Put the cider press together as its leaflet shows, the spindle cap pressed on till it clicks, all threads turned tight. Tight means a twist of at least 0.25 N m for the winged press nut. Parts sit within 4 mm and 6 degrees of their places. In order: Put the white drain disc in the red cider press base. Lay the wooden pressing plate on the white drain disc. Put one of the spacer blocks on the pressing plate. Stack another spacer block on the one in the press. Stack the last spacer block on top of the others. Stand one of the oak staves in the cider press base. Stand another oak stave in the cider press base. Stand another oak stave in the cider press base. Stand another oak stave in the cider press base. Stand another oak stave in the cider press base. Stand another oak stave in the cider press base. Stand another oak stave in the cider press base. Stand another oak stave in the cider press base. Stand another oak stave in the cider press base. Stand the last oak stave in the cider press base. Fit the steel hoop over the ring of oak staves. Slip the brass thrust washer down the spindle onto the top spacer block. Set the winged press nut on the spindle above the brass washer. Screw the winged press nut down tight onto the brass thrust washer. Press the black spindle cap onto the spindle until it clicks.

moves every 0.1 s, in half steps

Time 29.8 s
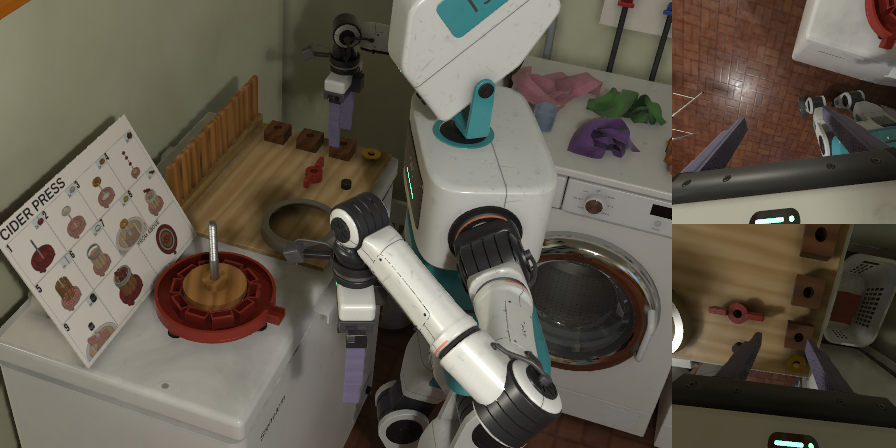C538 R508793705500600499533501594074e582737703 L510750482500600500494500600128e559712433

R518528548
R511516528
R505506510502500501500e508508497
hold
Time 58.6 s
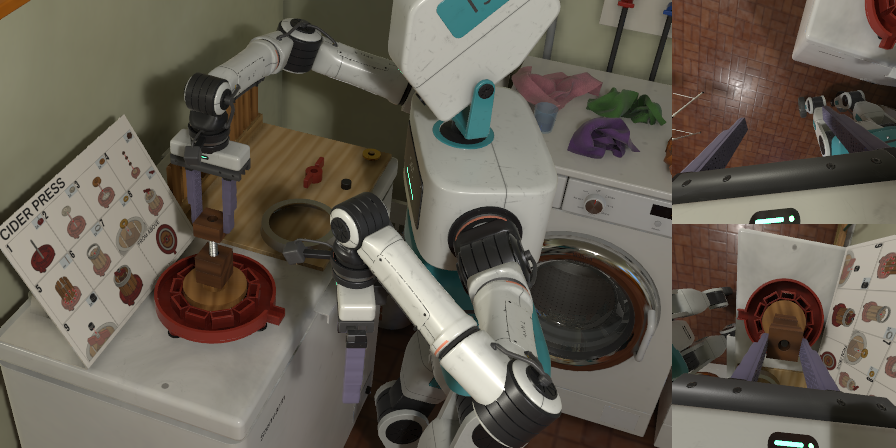C538 R450759571499600500406499534051e483701638 L510750482500600500494500600128e559712433

R500558500
R500554500498500499500
R500540500
R500524500
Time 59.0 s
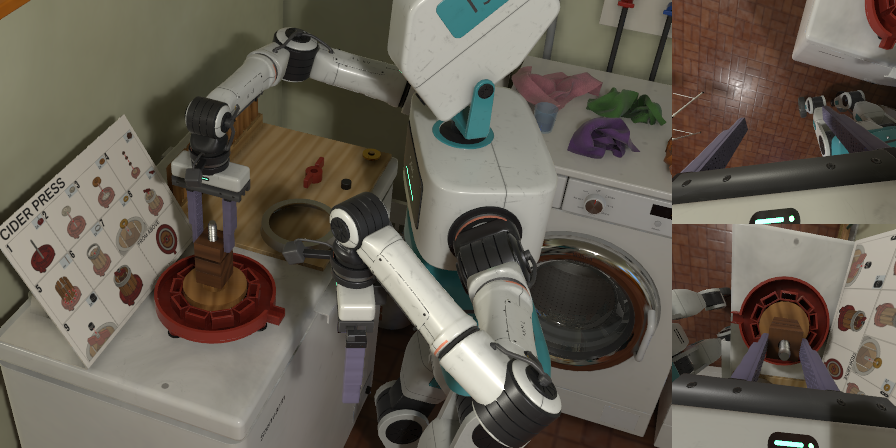C538 R450770571500600500406500534051e481707639 L510750482500600500494500600128e559712433

R500510500
hold
R500500500
hold
R500500500500500500523
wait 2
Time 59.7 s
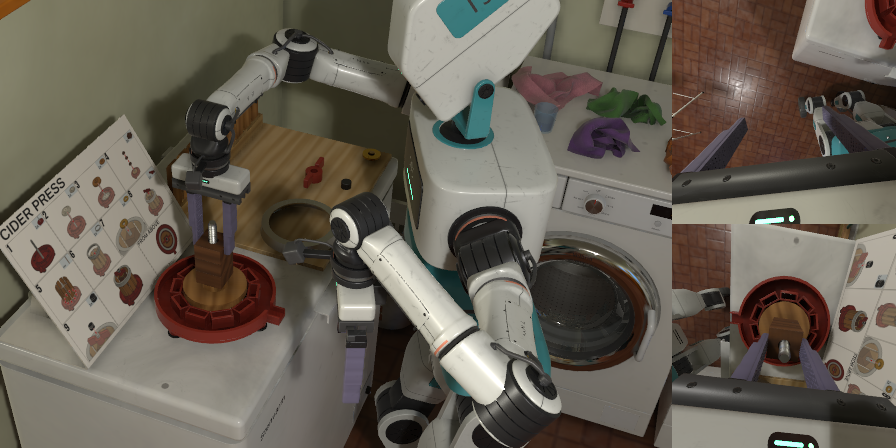C538 R450770571500600500406500534051e481707639 L510750482500600500494500600128e559712433

hold
hold
hold
R499498502
R503480510
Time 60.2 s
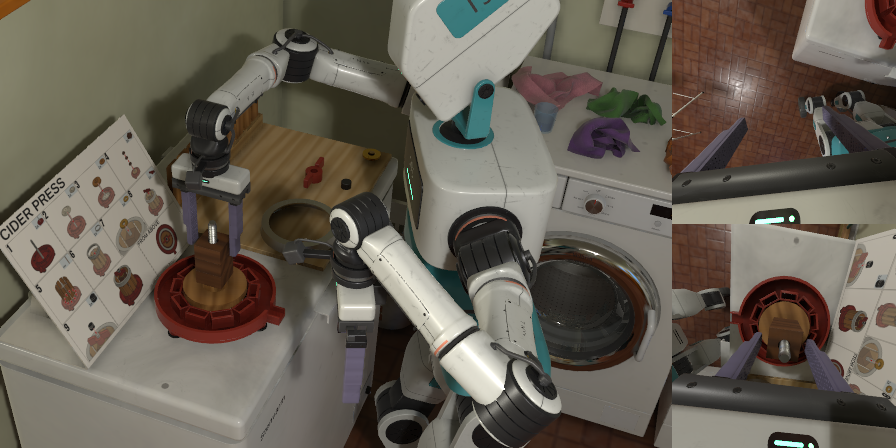C538 R450770571500600500406500534074e481707639 L510750482500600500494500600128e559712433

R507462522
R515462551
R517470582
R498482598
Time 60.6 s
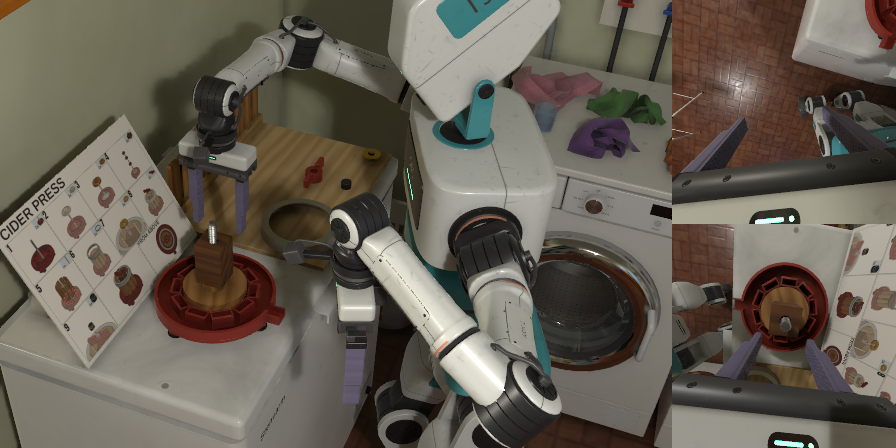C538 R452763582499600499406500534074e484704650 L510750482500600500494500600128e559712433

R473492601
R455500598e521502556
R445502597
R441500595
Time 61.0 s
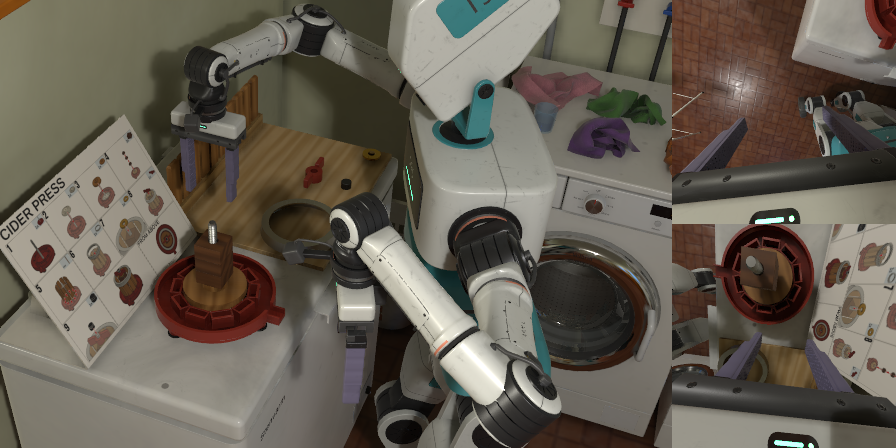C538 R444762603500600499406500534074e489705663 L510750482500600500494500600128e559712433

R443502596
R444502594
R442502593
R442504593
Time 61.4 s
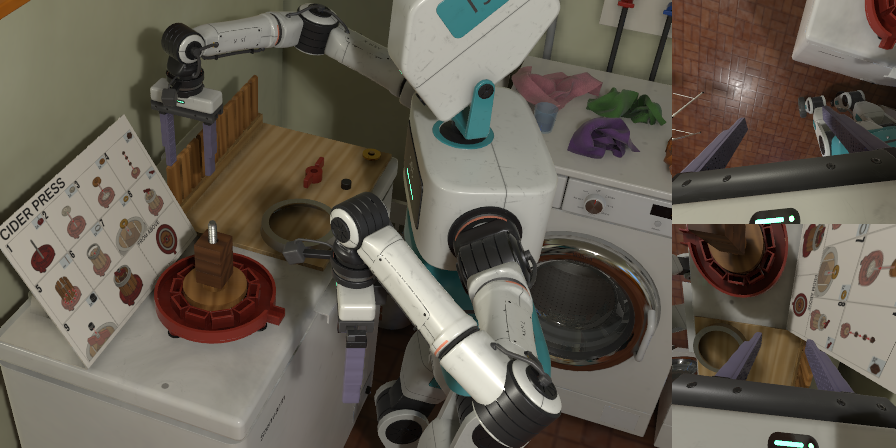C538 R431762624500600499406501534074e491708668 L510750482500600500494500600128e559712433

R445506590
R452522578
R463540561
R478560534
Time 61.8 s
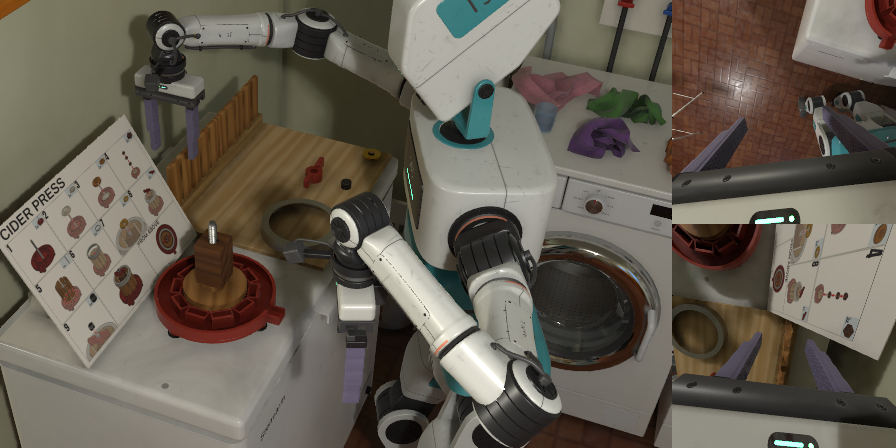C538 R421767641500600499406501534074e490711668 L510750482500600500494500600128e559712433

R492568510
R498560499
R500542500
R500520500
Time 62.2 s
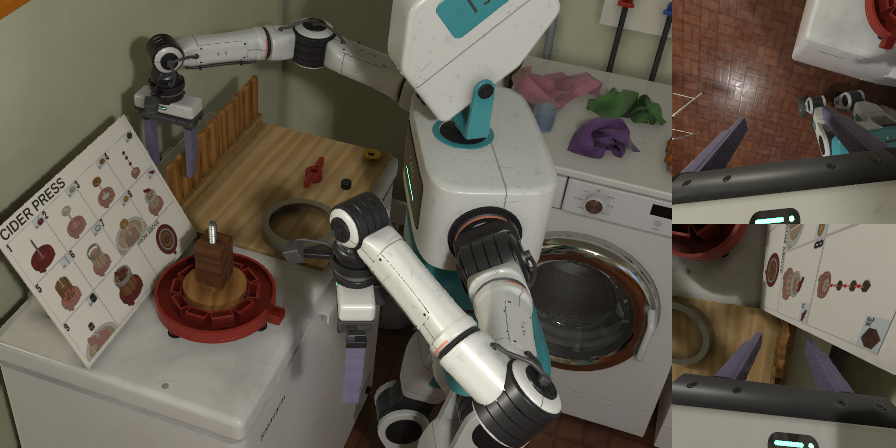C538 R420780642500600500406500534074e490716670 L510750482500600500494500600128e559712433

hold
R501500498
hold
R500500500500500500460
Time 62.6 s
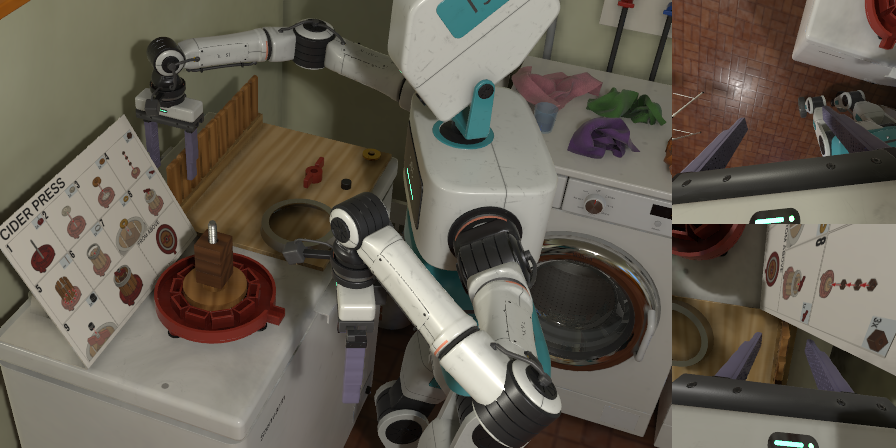C538 R420780642500600500406500534074e490716670 L510750482500600500494500600128e559712433

R498500499500500500460
R498500499500500500460
R500500500500500500460
R500500500500500500460
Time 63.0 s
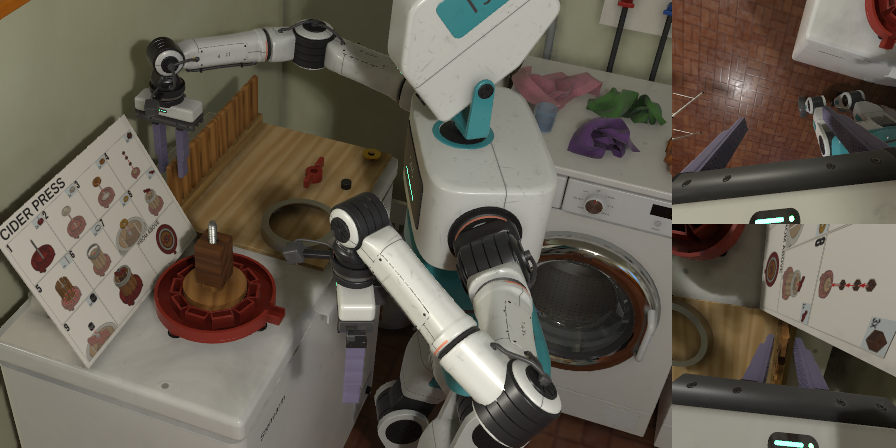C538 R420780642500600500406500534034e490716670 L510750482500600500494500600128e559712433

R500500500500500500466
hold
hold
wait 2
R500496500
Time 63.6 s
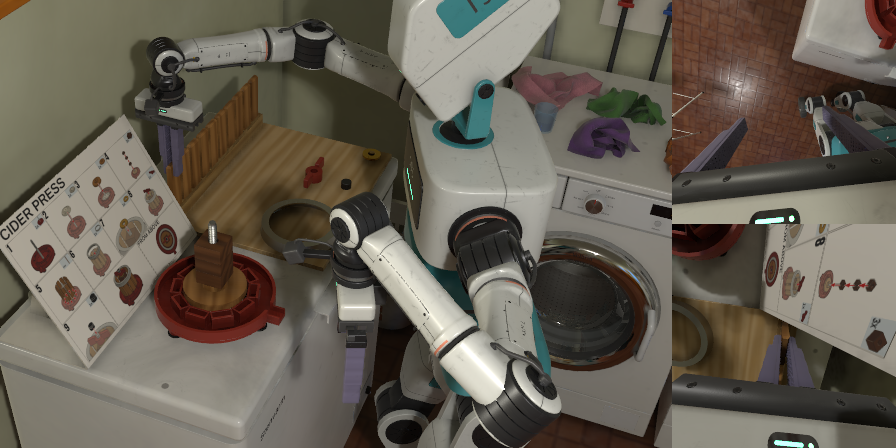C538 R420780642500600500406500534010e490716670 L510750482500600500494500600128e559712433

R500478500
R500456500
R501436498
R505428498
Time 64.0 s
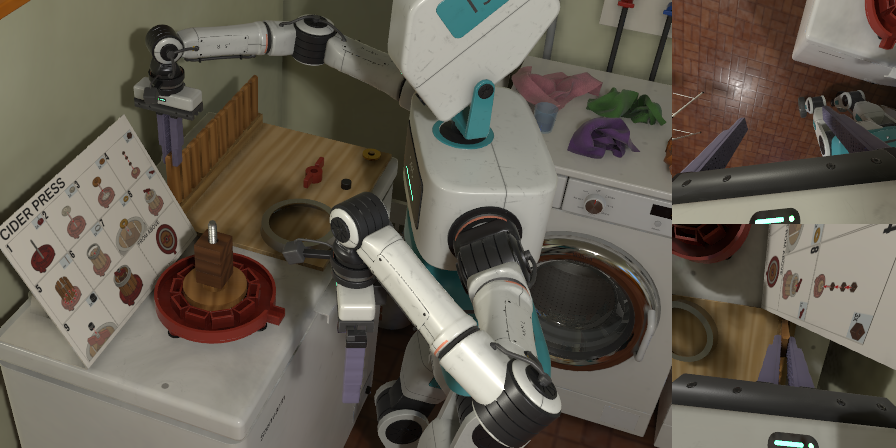C538 R420772642500600500406500534010e490713669 L510750482500600500494500600128e559712433

R524436488501506498500
R545450472500514500500e516470519
R566468453500520500500
R579484434500526500500
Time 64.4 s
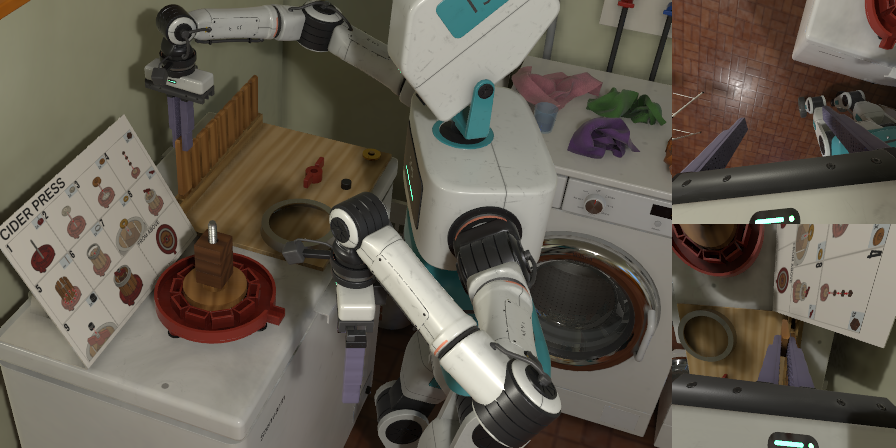C538 R429761636499600500409499542010e494707673 L510750482500600500494500600128e559712433

R575494418499528497500
R564498407499528497500
R553500398499528497500
R547500396498528499500
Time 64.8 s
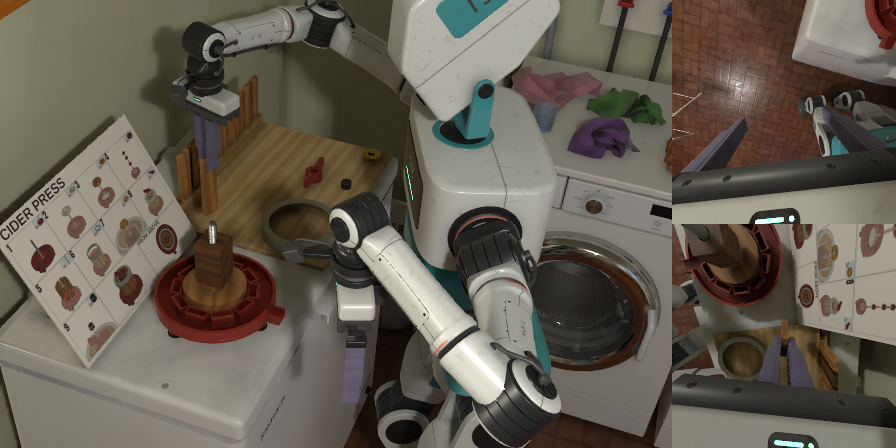C538 R443760617499600501420499561010e493705671 L510750482500600500494500600128e559712433

R548500399498528499500
R554500401498528499500e481480454
R560500406498530499500
R568500413500530500500
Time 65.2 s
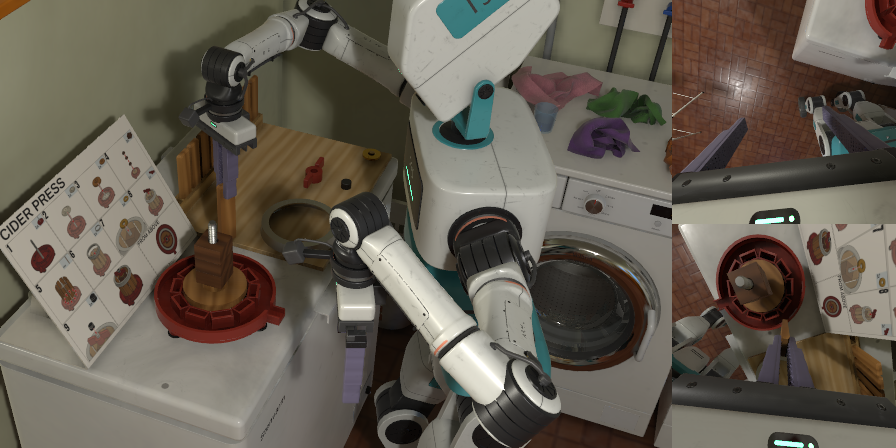C538 R455760595500600500435499576010e489702662 L510750482500600500494500600128e559712433

R573500417498528499500
R571500418498528499500
R551500408498530499500
R525500398500530500500
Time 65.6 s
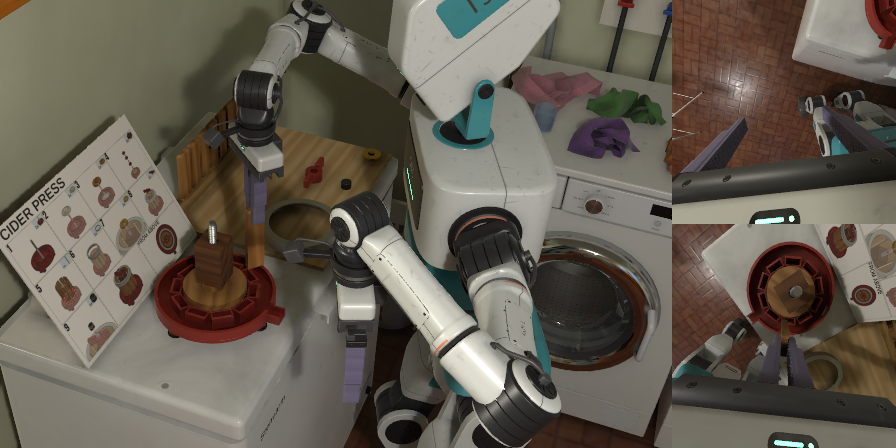C538 R469760577499600500453500588010e486698650 L510750482500600500494500600128e559712433

R492504400500526500500
R464506411498522499500
R441508432498516499500
R430510453497512501500
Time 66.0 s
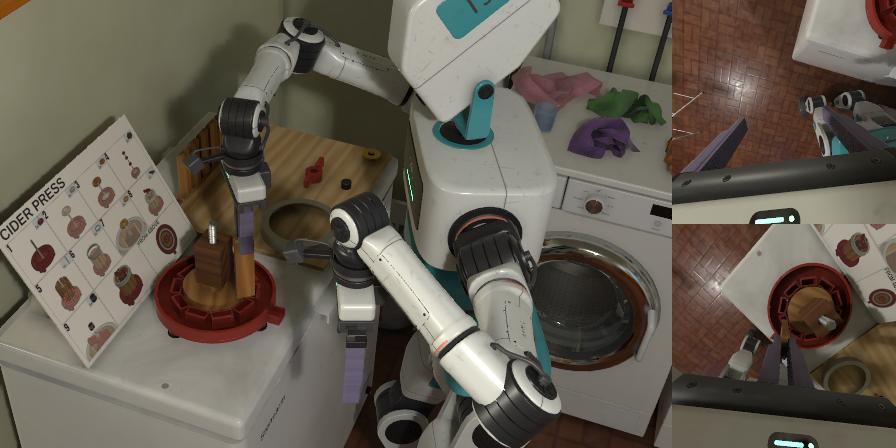C538 R463761557501600501469500595010e483698629 L510750482500600500494500600128e559712433

R444518472499508504500
R465524486
R483518495499500502500
hold
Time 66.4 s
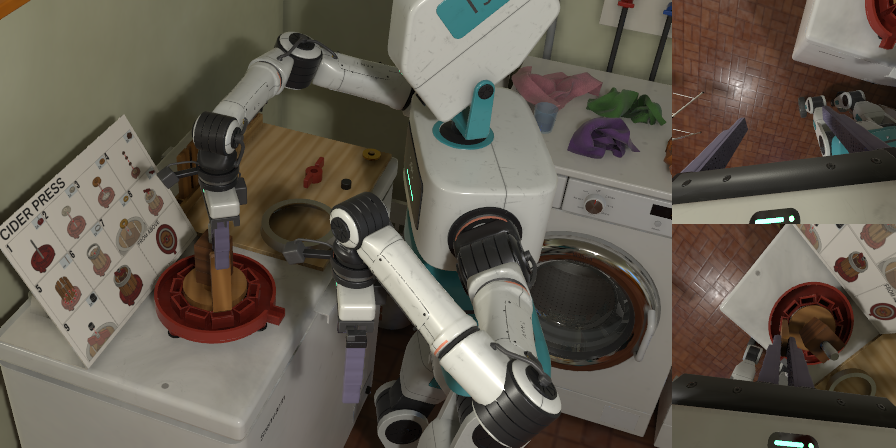C538 R455765553500600500472500596010e483701623 L510750482500600500494500600128e559712433

hold
hold
hold
R499510502
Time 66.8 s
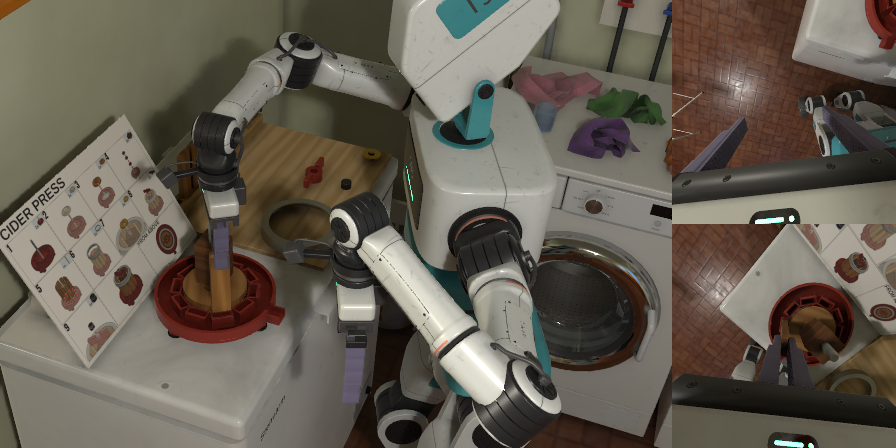C538 R455765553500600500472500596010e483701623 L510750482500600500494500600128e559712433

R501520503
R501526503
R500526500
R500526500
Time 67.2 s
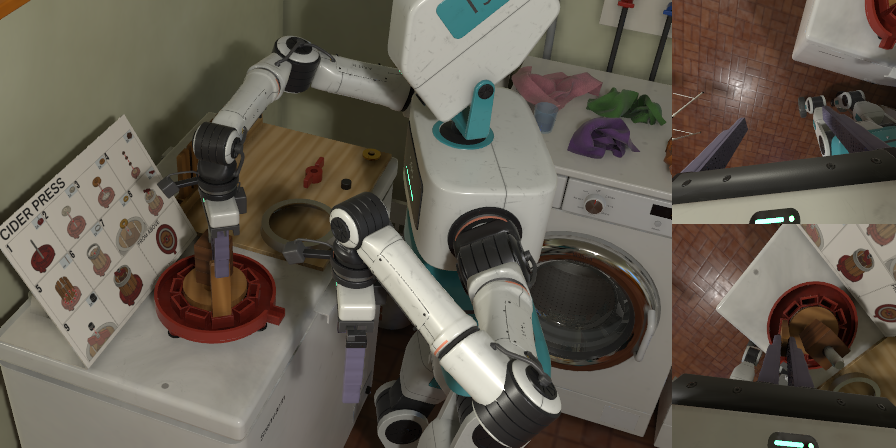C538 R455771553500600500472500596010e482704624 L510750482500600500494500600128e559712433

R500524500
R500516500
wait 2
R500500500500500500521
hold
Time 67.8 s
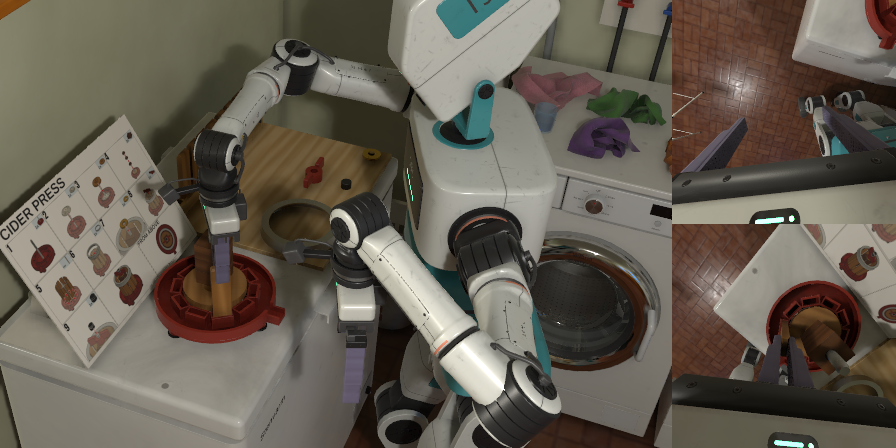C538 R455773554500600500472500596010e481705624 L510750482500600500494500600128e559712433

hold
hold
hold
hold
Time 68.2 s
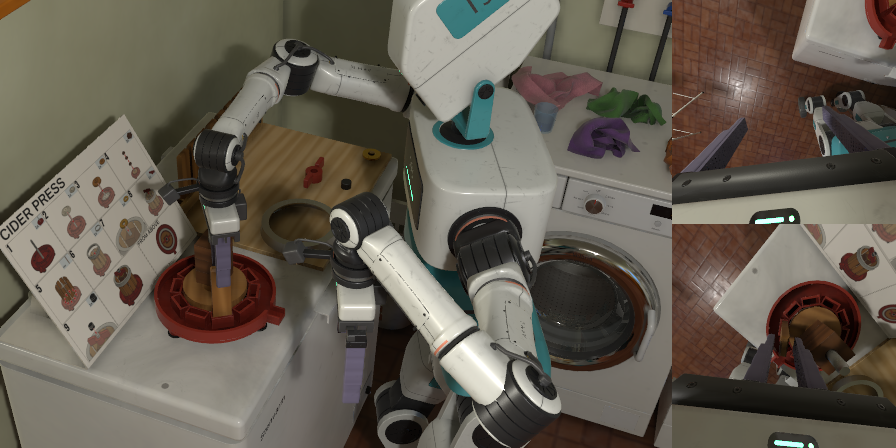C538 R455773554500600500472500596031e481705624 L510750482500600500494500600128e559712433

R500496500
R500478500
R500456500
R500430500
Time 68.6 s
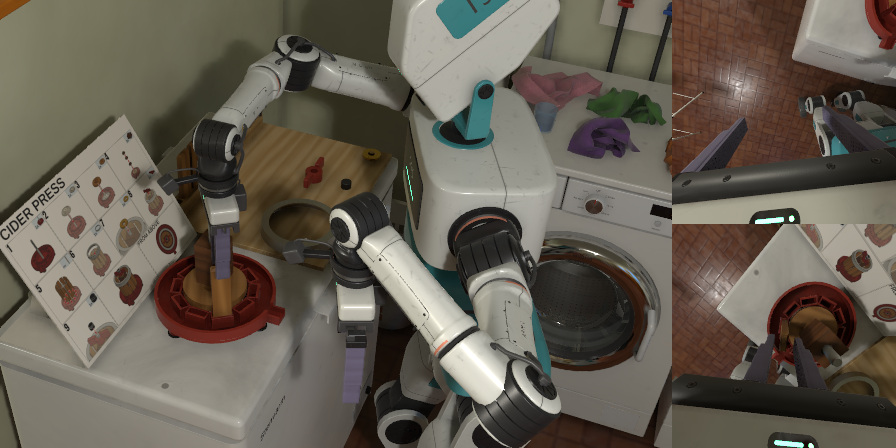C538 R455767554500600500472500596031e482703624 L510750482500600500494500600128e559712433

R499414504
R494420521
R486440546
R475468574
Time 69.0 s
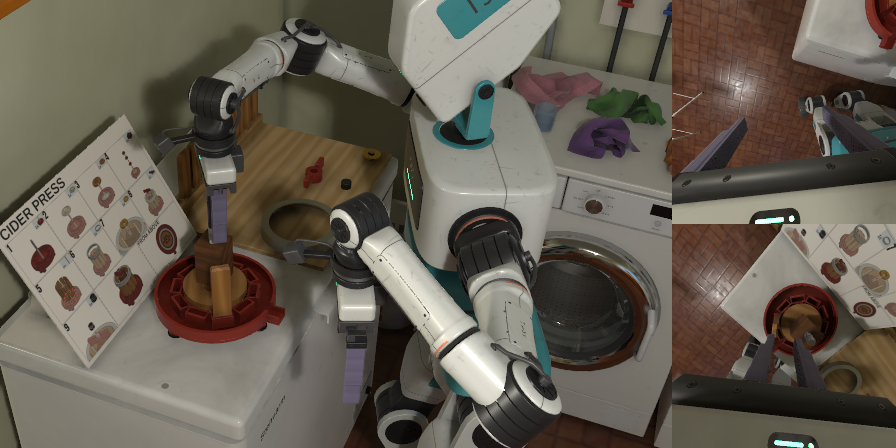C538 R453751560499600500472500596031e484696626 L510750482500600500494500600128e559712433

R470490593e503492574
R470502600501494498500
R470506600501486498500
R469512602502478501500
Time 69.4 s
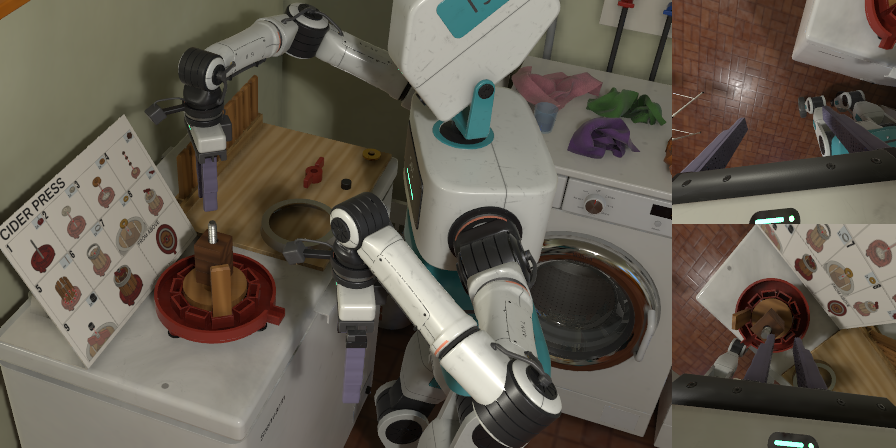C538 R446752582500600500465500594031e485696643 L510750482500600500494500600128e559712433

R469514602502472501500
R470514600500468500500
R468514599501464498500
R468516599503464499500
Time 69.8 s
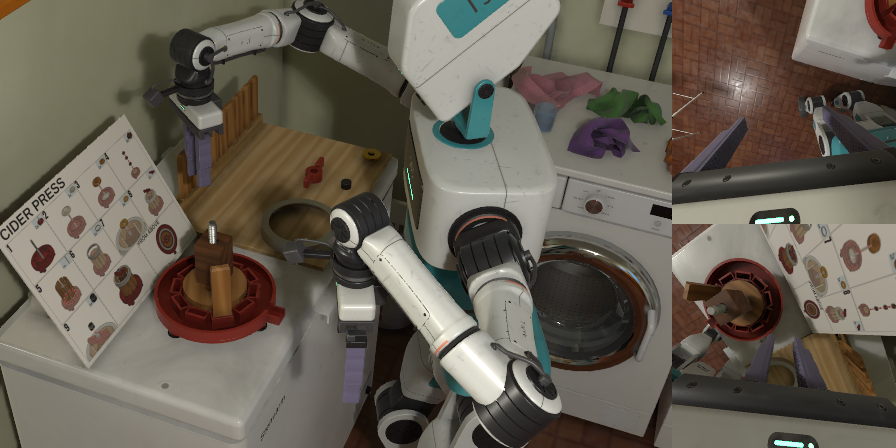C538 R439755604500600500443500582031e488701658 L510750482500600500494500600128e559712433

R470516600502464501500
R470516600500464500500
R470516600500464500500
R468516599500464500500
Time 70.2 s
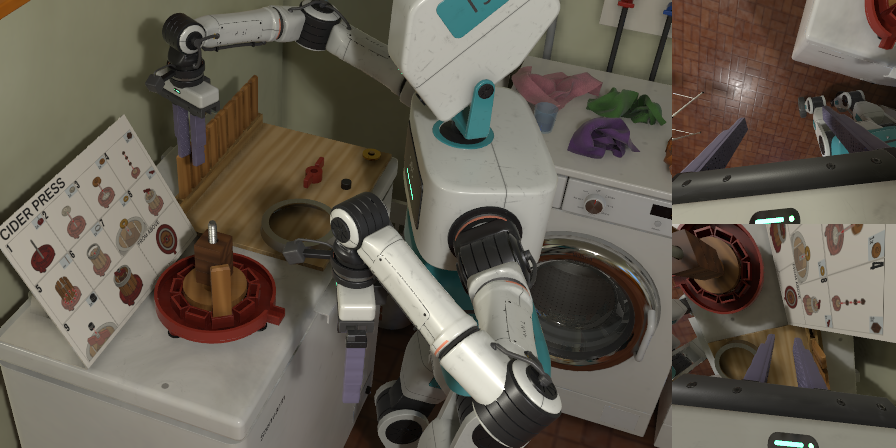C538 R432759626500600499423500564031e491705668 L510750482500600500494500600128e559712433

R468514599502462501500
R470516600502462501500
R470520598502466501500
R475536580500472500500
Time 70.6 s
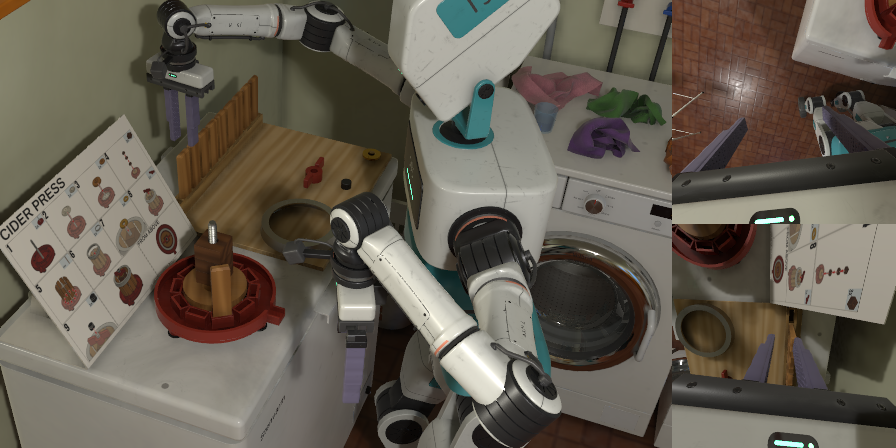C538 R426763647500600500409500542031e494708674 L510750482500600500494500600128e559712433

R481554559502478501500e504516512
R488566530502486501500
R496564509
R500554500
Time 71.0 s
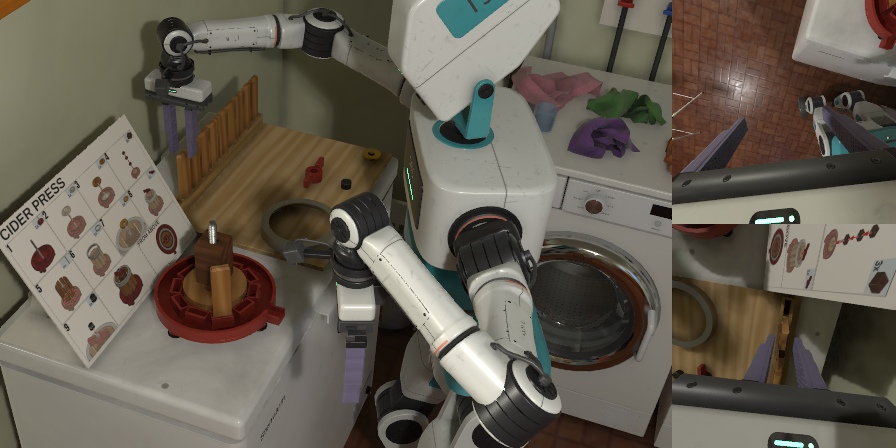C538 R424776653501600500406501534031e495713676 L510750482500600500494500600128e559712433

R500540500
R500522500
hold
hold
hold
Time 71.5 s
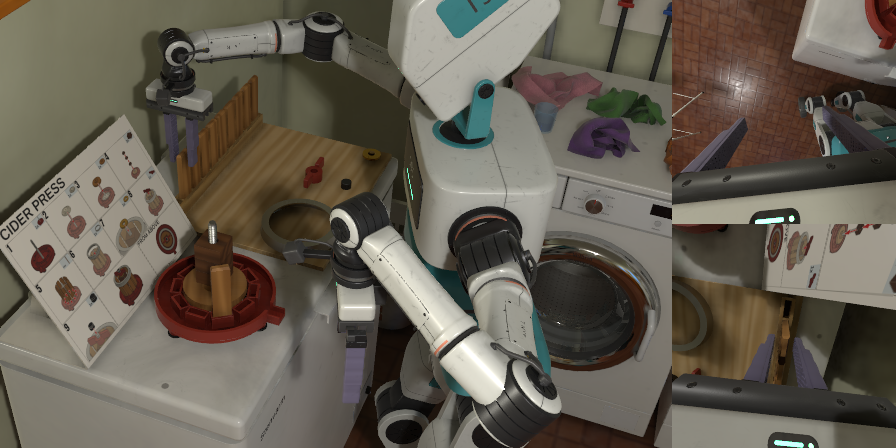C538 R424780653500600500406500534031e495716677 L510750482500600500494500600128e559712433

R500498500500500500468
hold
hold
hold
hold
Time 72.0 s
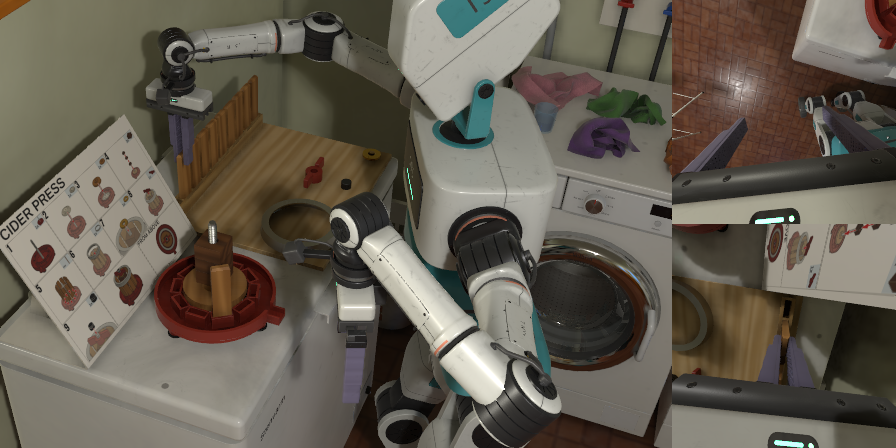C538 R424780653500600500406500534011e495716677 L510750482500600500494500600128e559712433

hold
R500488500
R500468500
R498448499
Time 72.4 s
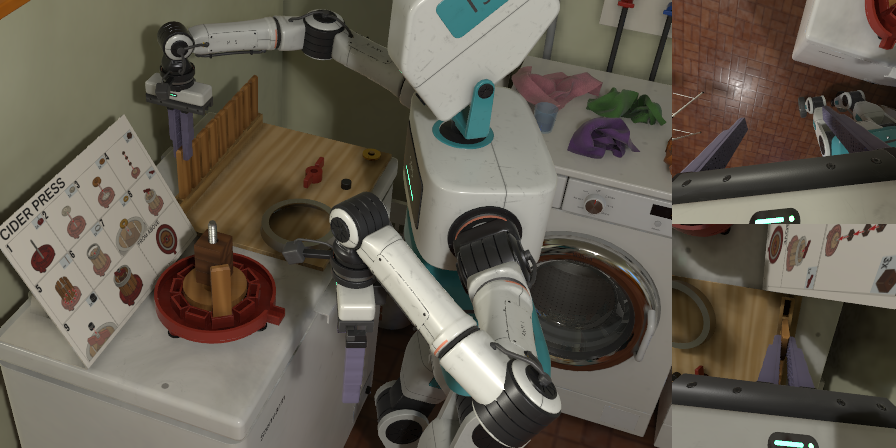C538 R424776653500600500406500534010e495714677 L510750482500600500494500600128e559712433

R500434500
R509432493500496500500
R528440483500488500500
R546458471500478500500
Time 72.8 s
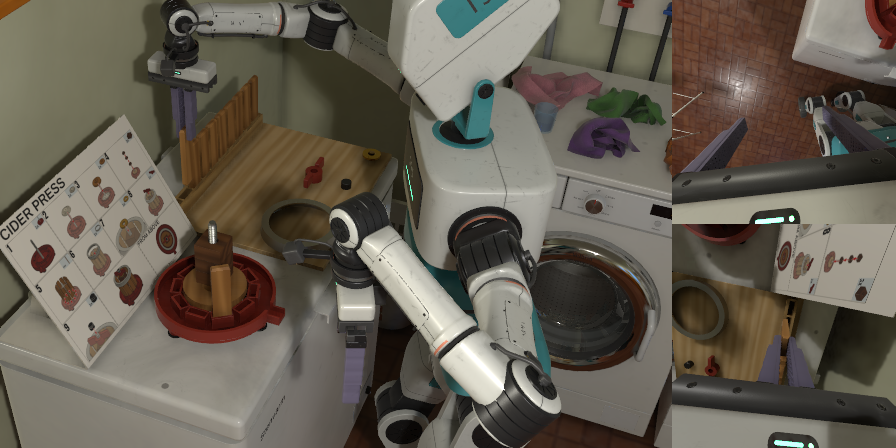C538 R428762650500600500404499528010e496709677 L510750482500600500494500600128e559712433

R559478459500468500500
R555492446501464498500
R542496437499462497500
R521498424499462497500
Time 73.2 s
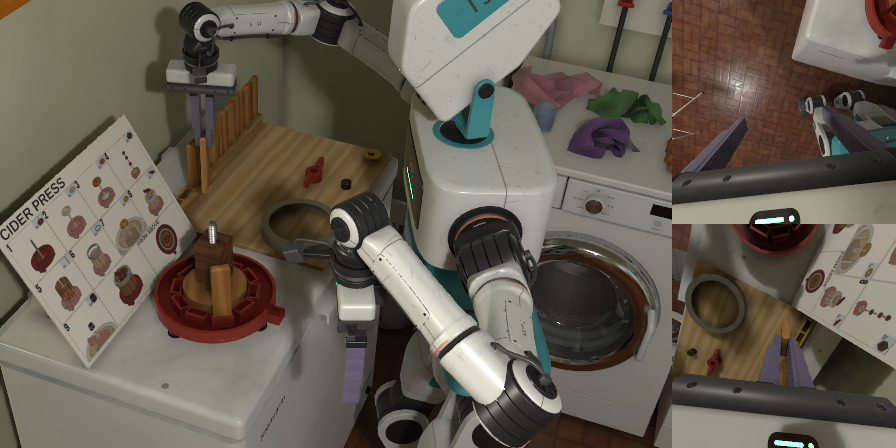C538 R438760638499600500400499501010e499708680 L510750482500600500494500600128e559712433

R502500417499462497500
R491502413500462500500e466490450
R485500412500462500500e466488444
R485498412500462500500
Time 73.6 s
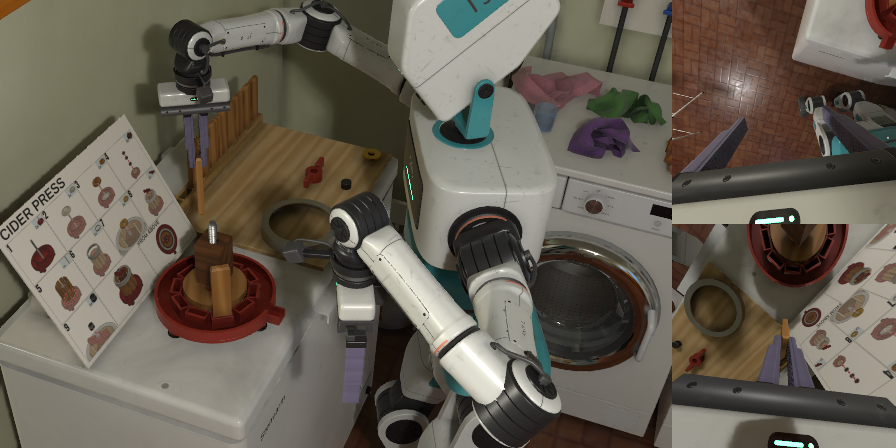C538 R436760619500600501404501472010e492706670 L510750482500600500494500600128e559712433

R485500411498462499500
R484502410497464501500
R484500410499464502500
R483500412499462502500
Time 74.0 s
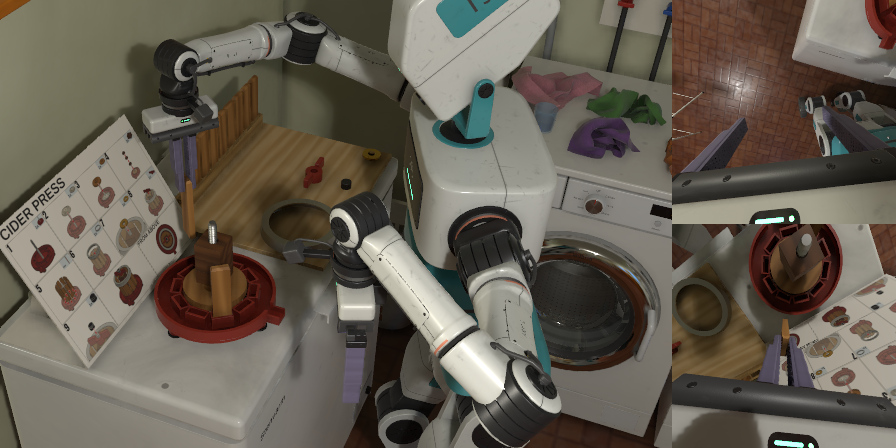C538 R433760599501600500416501446010e485706654 L510750482500600500494500600128e559712433

R483500412499462502500
R485500411499462502500
R485498411500462500500
R487500411500464500500
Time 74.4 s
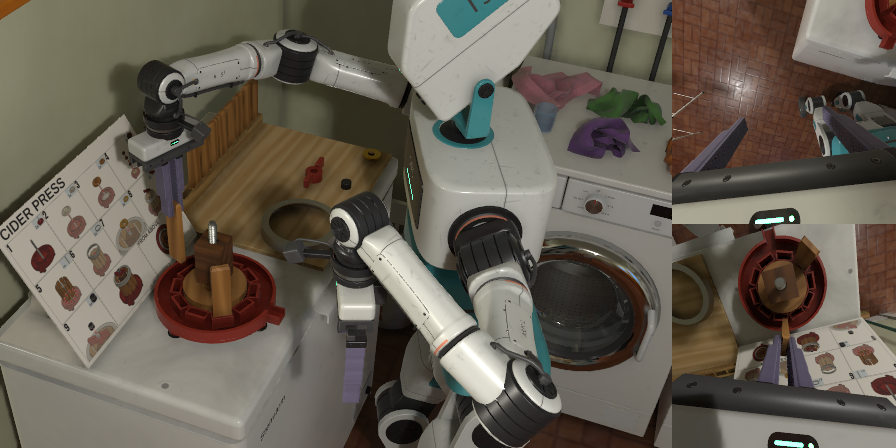C538 R429760580501600500434501425010e481706635 L510750482500600500494500600128e559712433

R490500410499464502500
R504502413499464502500
R526504418499466502500
R545506428499472502500
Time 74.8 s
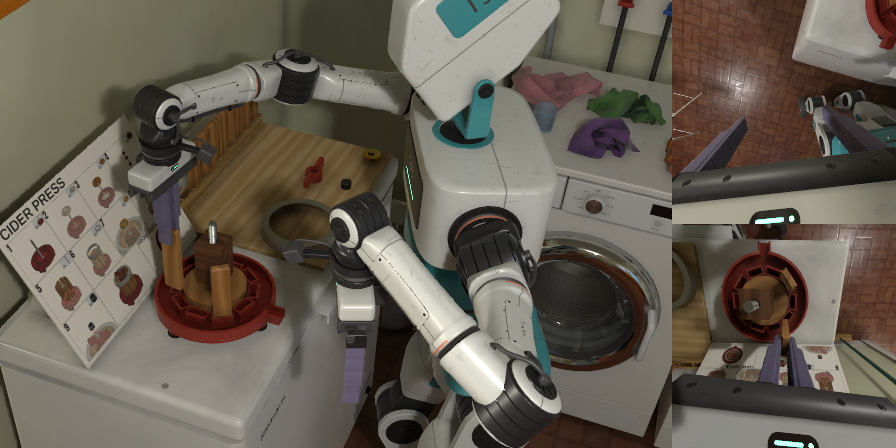C538 R432761562500600500456501410010e482706617 L510750482500600500494500600128e559712433

R560508444499478502500
R558512460500484500500
R538522478499492497500
R517522489499496497500
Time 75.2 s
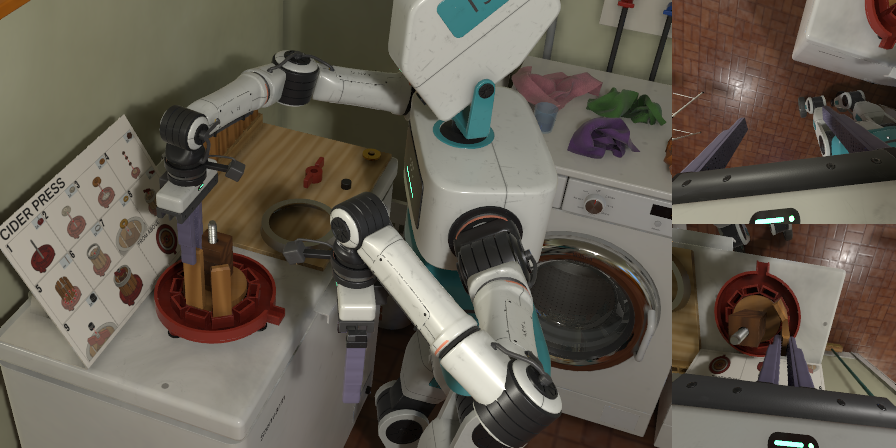C538 R443765554500600500465500406010e482707617 L510750482500600500494500600128e559712433

R505512498
hold
hold
hold
R500508500
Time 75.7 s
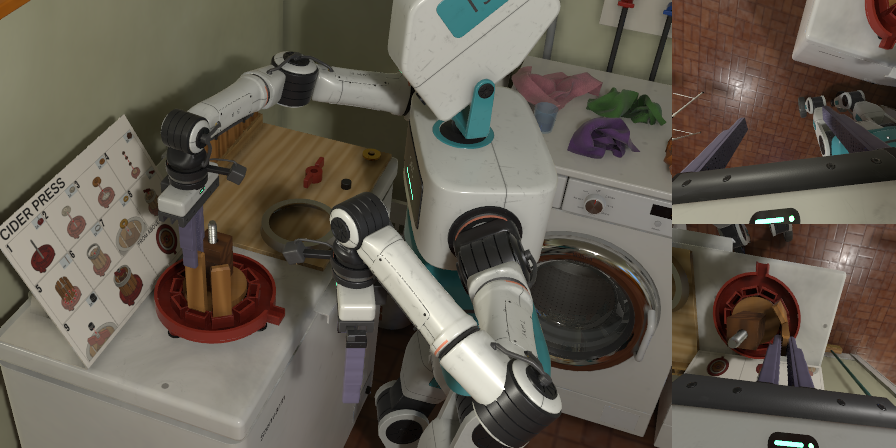C538 R443765554500600500466500406010e482708617 L510750482500600500494500600128e559712433

R500518500500502500500
R499524502
R499526502
R500526500
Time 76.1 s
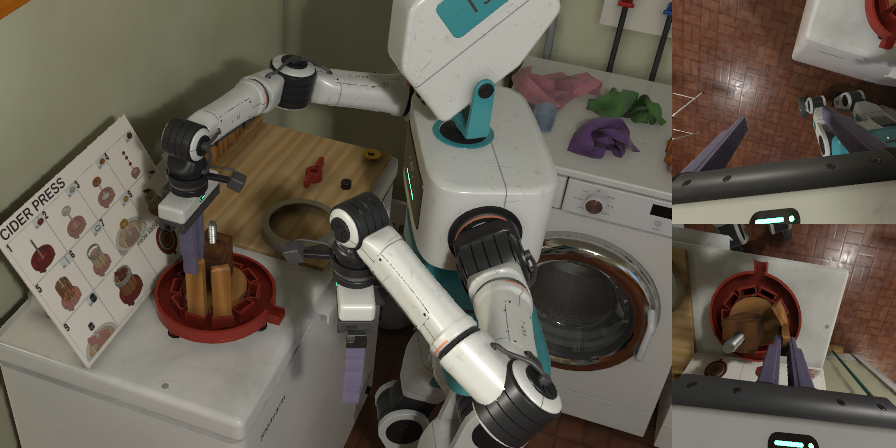C538 R443770554500600500465500406010e481710618 L510750482500600500494500600128e559712433

R500524500
R500514500
R500506500
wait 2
R500500500500500500521
hold
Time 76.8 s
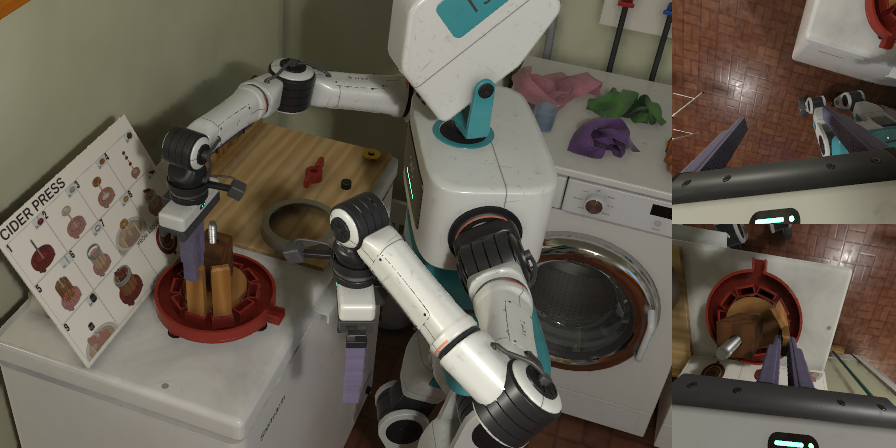C538 R443773554500600500465500406010e481712619 L510750482500600500494500600128e559712433

hold
hold
hold
hold
